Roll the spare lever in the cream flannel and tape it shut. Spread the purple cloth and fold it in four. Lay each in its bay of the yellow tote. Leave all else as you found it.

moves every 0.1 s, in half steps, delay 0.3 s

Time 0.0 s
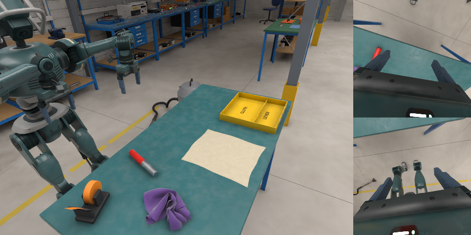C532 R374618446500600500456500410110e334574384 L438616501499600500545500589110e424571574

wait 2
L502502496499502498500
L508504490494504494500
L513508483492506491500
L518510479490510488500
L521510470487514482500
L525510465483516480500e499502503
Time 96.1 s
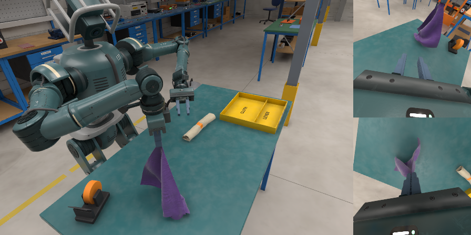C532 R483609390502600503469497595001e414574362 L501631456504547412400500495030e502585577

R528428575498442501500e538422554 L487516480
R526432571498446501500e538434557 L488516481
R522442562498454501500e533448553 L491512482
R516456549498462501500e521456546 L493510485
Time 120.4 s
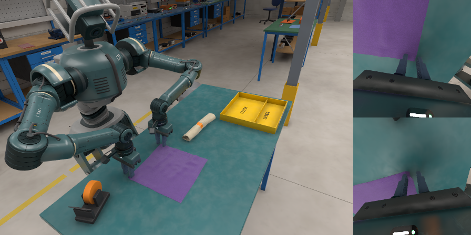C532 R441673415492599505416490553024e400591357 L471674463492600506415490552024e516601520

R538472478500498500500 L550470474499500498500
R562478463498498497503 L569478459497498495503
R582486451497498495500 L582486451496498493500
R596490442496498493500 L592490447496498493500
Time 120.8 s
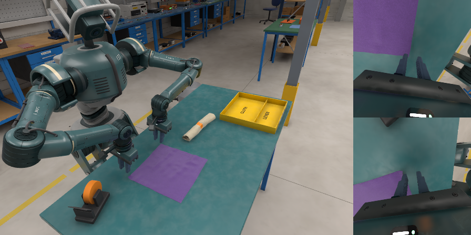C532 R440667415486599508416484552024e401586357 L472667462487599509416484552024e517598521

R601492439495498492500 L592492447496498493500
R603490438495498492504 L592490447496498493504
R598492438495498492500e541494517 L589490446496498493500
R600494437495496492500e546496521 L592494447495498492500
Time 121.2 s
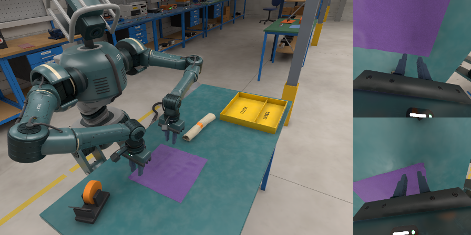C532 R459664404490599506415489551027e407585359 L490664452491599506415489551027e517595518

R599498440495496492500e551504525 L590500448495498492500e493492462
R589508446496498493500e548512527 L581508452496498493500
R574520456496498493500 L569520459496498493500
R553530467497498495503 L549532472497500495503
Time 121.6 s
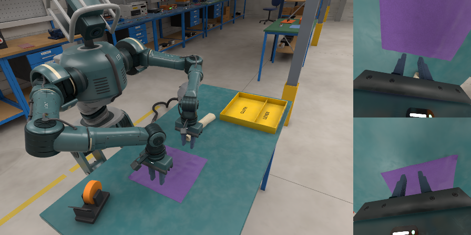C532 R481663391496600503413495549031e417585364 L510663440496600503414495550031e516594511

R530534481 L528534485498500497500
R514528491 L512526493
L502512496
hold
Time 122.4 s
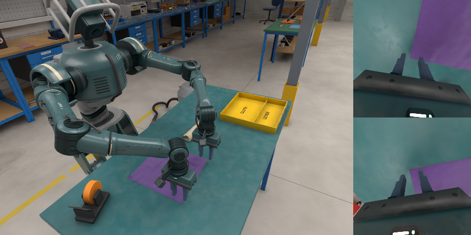C532 R496670382500600501412500548034e426590369 L524670431500600500413500549034e513597504

R500508504 L499508503
R501522513497500499500 L495522508499498498500
R502532515 L495530508
R501526509 L498530504
R501518502 L499522498
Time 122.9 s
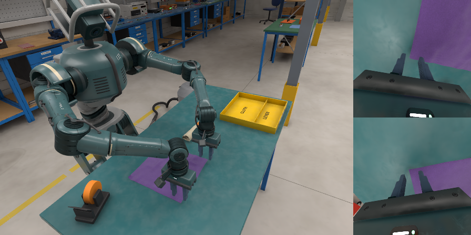C532 R496672383500600500412500548034e426591370 L523672432500600500413500549034e513598504

R500512500 L499514498
R500508500
R500508500
R497508499500500500497 L497508502500500500497
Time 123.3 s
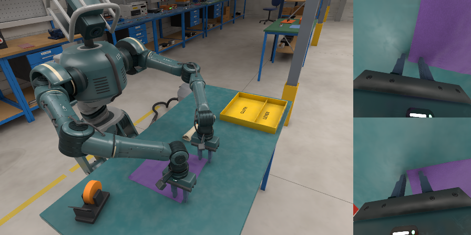C532 R496676384500600499412501548034e427593371 L523676432501600500412501548034e512600504

R496508500 L495508503
R494508501500500500495 L495506503500500500495
R492506503 L493506504
R492506503500500500495 L493506504500500500495
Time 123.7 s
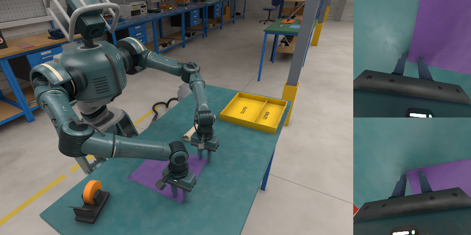C532 R496676384500600499412501548031e427593371 L523676433500600499412501548030e513600504

R490506504 L493506507
R492506503500500500495 L494506506500500500495
R492506503 L493508504
R492506503500500500495 L493508504500500500495
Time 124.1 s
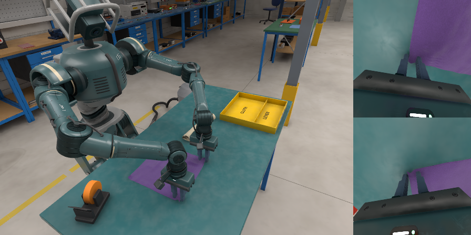C532 R495676385500600499412501548022e426593370 L521676433500600499412500548020e513600505

R490506504 L492506505
R494506501500500500497 L494508506502500499497
hold
R498508501500500500497 L499506503501500502497
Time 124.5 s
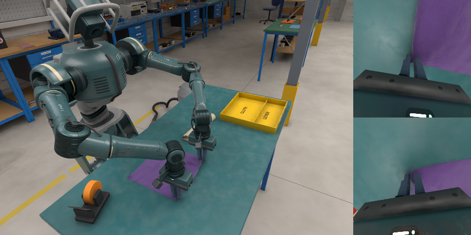C532 R493676386501600499412501548012e425593369 L520676434500600499412501548011e513600506

hold
R499506498501500502497
L501508502
hold
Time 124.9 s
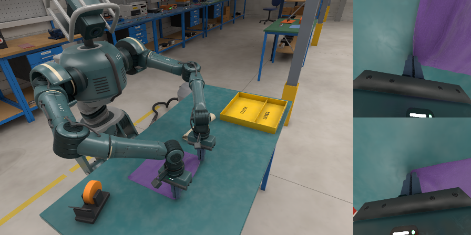C532 R493676386501600499412501548003e425593369 L519676434500600499412500548002e513600506

R499508498500500500505
L501506502
hold
hold
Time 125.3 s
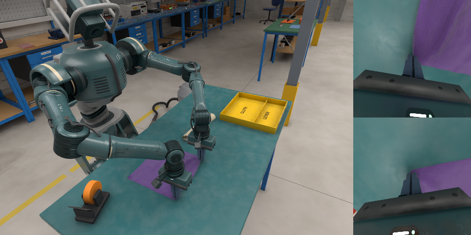C532 R493676386500600500412500548003e425593369 L519676434500600499412500548002e513600506

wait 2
R490490504 L494488506
R482470509 L483468511
R474448514 L474448514
R466438521500502500500 L467440519
R458438527 L458438524
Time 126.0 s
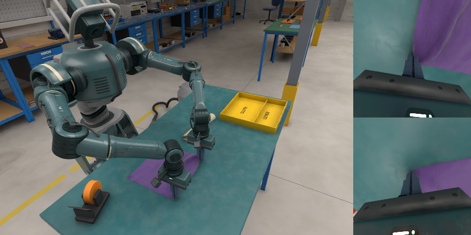C532 R491673387500600500412500548003e423591368 L518673435499600500412500548002e514598508

R453442527 L452442525
R446452531 L445452530
R441464534 L440464533
R438482537 L439482534
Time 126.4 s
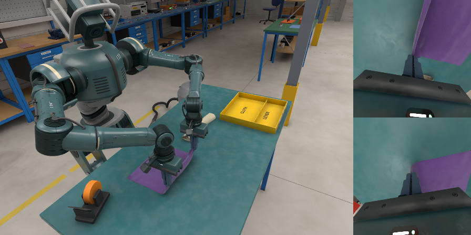C532 R482660392501600500413501549003e416584363 L509660440500600499412500548002e517591514

R435498539 L435498536502502499500
R436516538 L435518536
R438532537501502502500e479510492 L437532535
R440544533e484514493 L441544534
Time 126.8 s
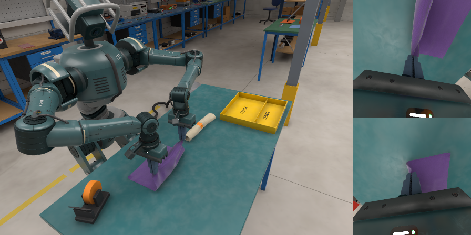C532 R469655400501600499413501549003e408581359 L496655448501600500413501549002e518589519

R445550532 L446552531
R450554529 L451556528
R455556526 L456556523e494526494
R462550522 L463550521e494522494
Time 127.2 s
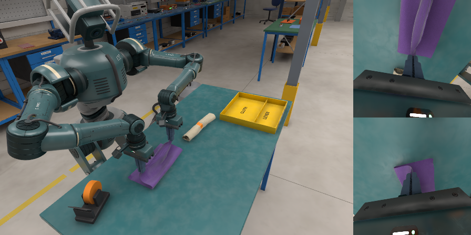C532 R456664407500600500413500549003e404584358 L483664455501600500413501549002e517595520

R472540515 L474538514e493524497
R485524510 L485522510
R495508503
hold
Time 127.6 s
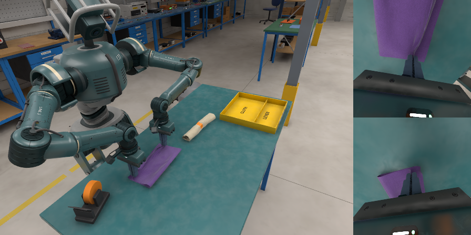C532 R448674412500600500413500549003e403590358 L475674460501600500413501549002e516601520

L500502500
hold
hold
R502500499
hold
R502500499
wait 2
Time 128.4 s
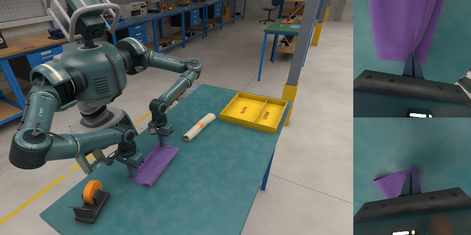C532 R447675412500600500413500549003e403591358 L474675460501600500413501549002e516601520

hold
R500502500500500500521 L500502500500502500522
hold
R500500500
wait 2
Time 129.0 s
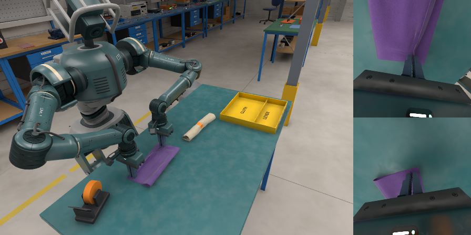C532 R447675412500600500413500549014e403591358 L474675460501600500413501550013e516601520

hold
R493500504502500503500 L495500503503500505500
R483498511505500511500 L483498511507500512500
R474492514508500516500 L473494517510498515500
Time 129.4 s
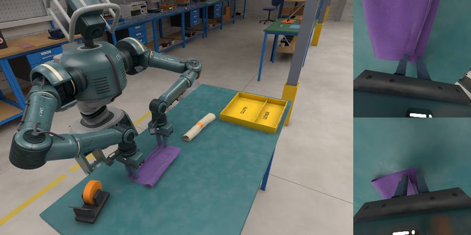C532 R447675412500600500413500549024e403591358 L474675460501600500413501550024e516601520

R468484517511500517500 L468486517511498517500
R470478516510498515500 L473476517509498514500
R480470513506494510500 L487464517505494508500
R494468506504484502503 L508454521504484502503
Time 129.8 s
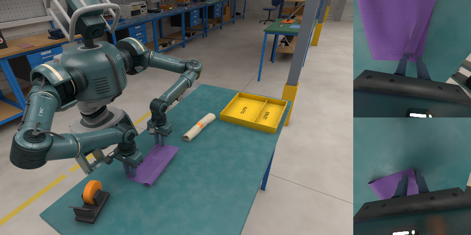C532 R442673415490599505414489549024e403590358 L469674463490599506413489549024e516602520

R506470499505472497500 L530446529503472498500
R513476494505458492504 L551442539504458495505
R518484491505448490500 L567442550505446492500
R521490489505440490504 L576440554504440491505
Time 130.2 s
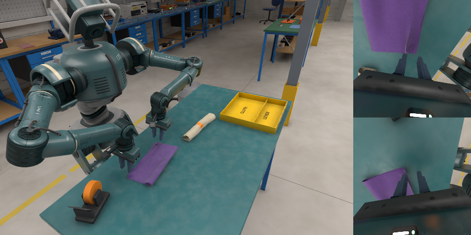C532 R440667416486599508409484538027e402587358 L470664468487599508409485538027e517597526

R521494489504438491500e503484501 L577442555504438491500e491456598
R521494489503436489504 L578442557504436491505e482456592
R521492489503436489500 L577442558502438492500
R521494489503436489504 L578444557501438490505
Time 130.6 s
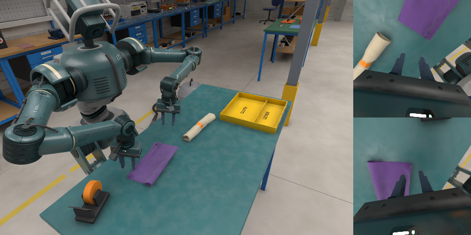C532 R444664414491599507400491496035e402585357 L486651479490599506401490495037e517588546

R521494489501436490500 L579444559502436492500
R521496489499438491503 L577450555500438493505
R521502489499436491500 L577458555500438493500
R519512488499442491500 L571474552500444493500
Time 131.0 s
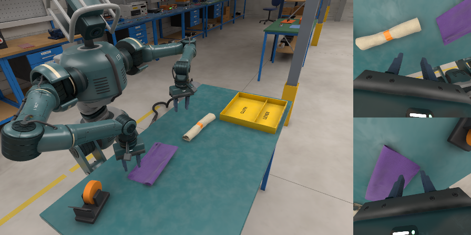C532 R449663412496600505413499451043e402583357 L503639491495600503413497450047e510582565

R515522490497450492500 L561488544499452494500
R510528494499464494500 L541500531500466496500
R505532497500480496500e510510505 L523508518501480497500
R503526498499490498500 L513508509499490498500
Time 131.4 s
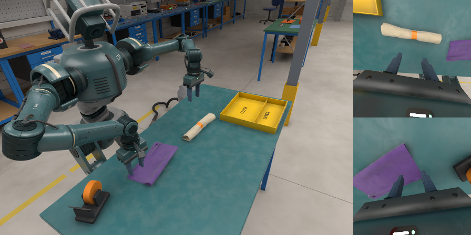C532 R453665409501600504442503419046e403583358 L518633502499600501442500419052e504581576

hold
hold
hold
hold
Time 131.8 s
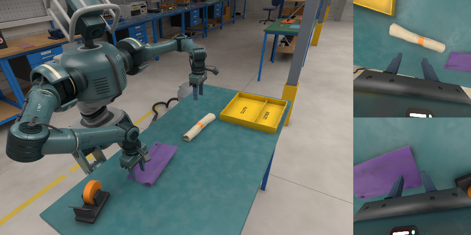C532 R454670409502600503451504413046e404585358 L522634505500600500450500413052e502581578

hold
R502508499500498500500
R508520497503490501500
R508528497503488501500
R504528500
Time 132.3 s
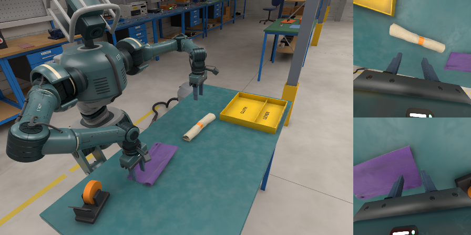C532 R454670409502600503450504413046e404585358 L521634505500600500450500413052e502581578

R500522500
R500512500
R500508500
hold
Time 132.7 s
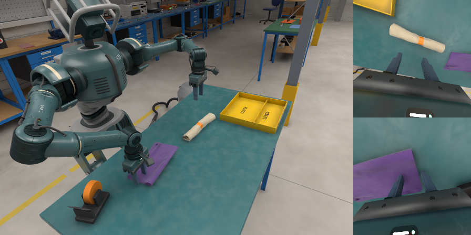C532 R455676409502600505456505411046e406588359 L521634505500600500450500413052e502581578

R501508502
R503508505
R504506507502500499495
R506506510
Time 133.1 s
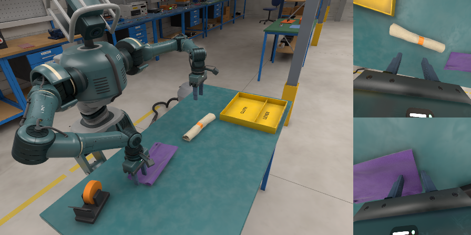C532 R455676409502600504456504411046e406588359 L521634505500600500450500413052e502581578

R506506513
R505504511502500499495
R506504513
R505506511502500499495
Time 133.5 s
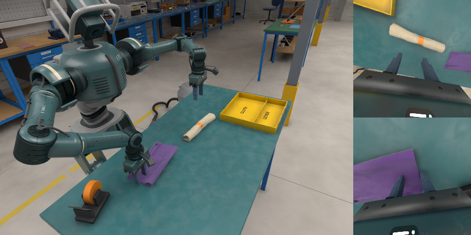C532 R456676410501600504456504410041e408588359 L521634505500600500450500413052e502581578

R504506510
R504506510500500500495
R505506511
R504506510500502500495
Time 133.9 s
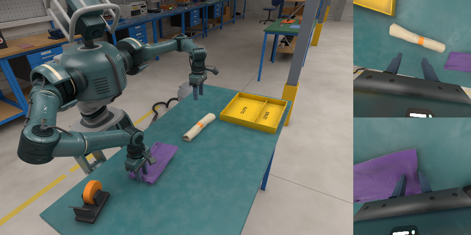C532 R457676412502600504456505410031e409588360 L521634505500600500450500413052e502581578

hold
R499508503501500502495
hold
R499508498498500501495
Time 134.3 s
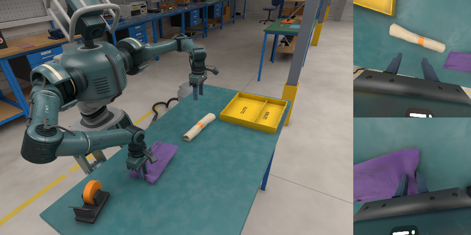C532 R458676414502600504455505411021e411589361 L521634505500600500450500413052e502581578

hold
R496508498500500500497
hold
R497506499499500503497
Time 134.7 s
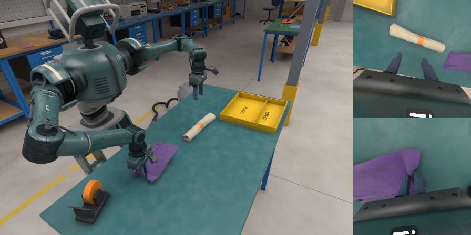C532 R458676414502600504456505410012e411589361 L521634505500600500450500413052e502581578

hold
R498508501500500500497
hold
hold
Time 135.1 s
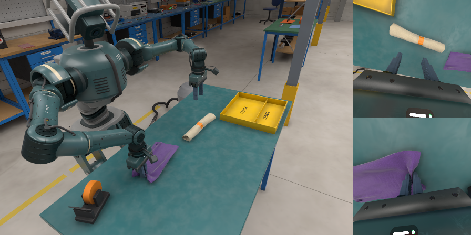C532 R458676414502600504456505410006e411589361 L521634505500600500450500413052e502581578

hold
hold
R497508499499500503505
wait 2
R497506499500502500500
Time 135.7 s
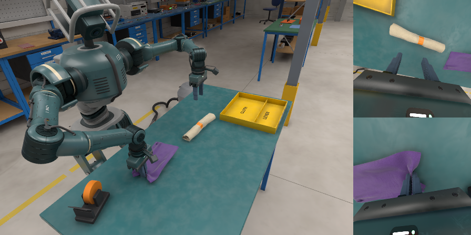C532 R458676414502600504456505410004e411589361 L521634505500600500450500413052e502581578

hold
hold
R501488509
R506468520498498501500
R514448534
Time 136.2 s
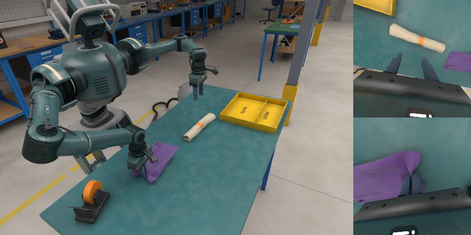C532 R458676414502600504455505411004e411589361 L521634505500600500450500413052e502581578

R519440542500498500500
R520442551498498501500
R524448558498496501500
R529460565498496501500
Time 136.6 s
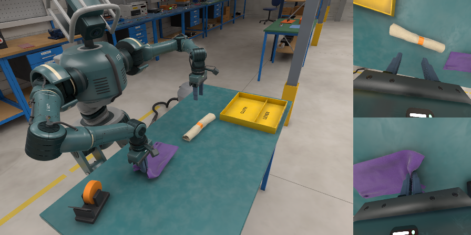C532 R460668419502600504456504410004e416585363 L521634505500600500450500413052e502581578

R529476569498496501500
R530498571498496501500e564500549
R531516572500496500500e564508557 Le501496497
R528532567500496500500
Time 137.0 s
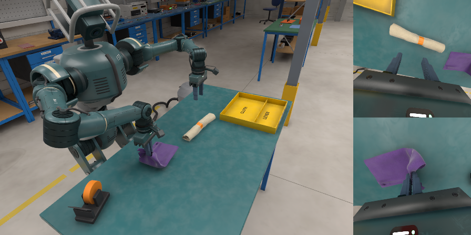C532 R465658432501600502459502409004e428581371 L521634505500600500450500413052e502581578

R526544564498496501500
R524554558
R523554552500498500500
R518548543500496500500
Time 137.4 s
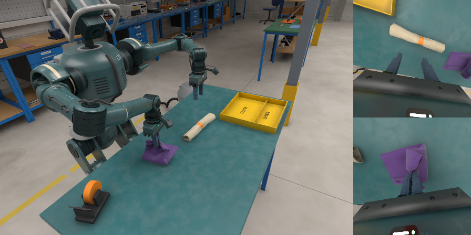C532 R472662447500600501461501408004e441585383 L521634505500600500450500413052e502581578

R514538534
R507522519
R503506505
hold
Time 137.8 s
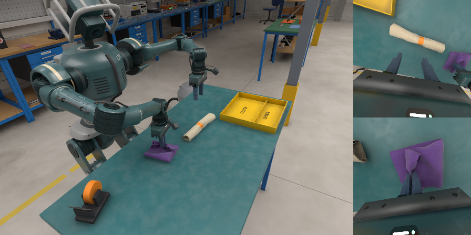C532 R476673457499600500463500407004e447593393 L521634505500600500450500413052e502581578

hold
R500500500500500500524
hold
hold
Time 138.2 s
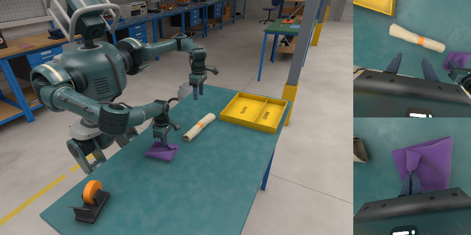C532 R477675459499600501463500407004e448593394 L521634505500600500450500413052e502581578

hold
R501500502
R505500511
R509500522
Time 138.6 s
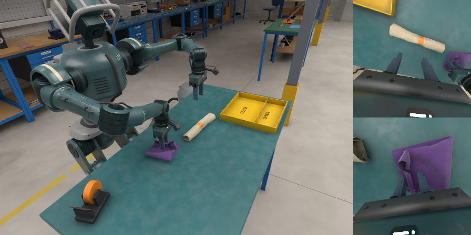C532 R477675459499600500463500407028e448593394 L521634505500600500450500413052e502581578

R514498534
R516494537
R513482528
R507470515 L498502497
